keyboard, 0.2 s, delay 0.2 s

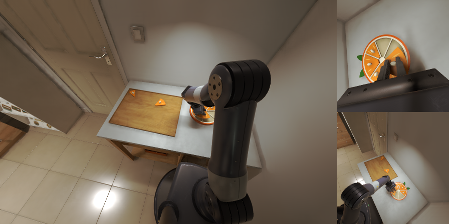R 237 606 433, 56 82 7, -15 19 -97, 19. Base. Camera 699, 0 81 58, 100 0 0

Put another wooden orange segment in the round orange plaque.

> d11 f13 w1 k3 q4 l2 x19
